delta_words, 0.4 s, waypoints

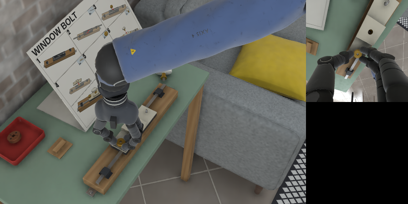R -91 926 623, 0 100 0, 99 0 -13, 14, tips 0 -20 176, 15 17 177, -15 17 177. Base. Camera 992, 0 77 64, 100 0 0

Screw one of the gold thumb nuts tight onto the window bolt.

R right 2 away 1 cw 48 close 13t500510496i500493497m500494498 B500500500
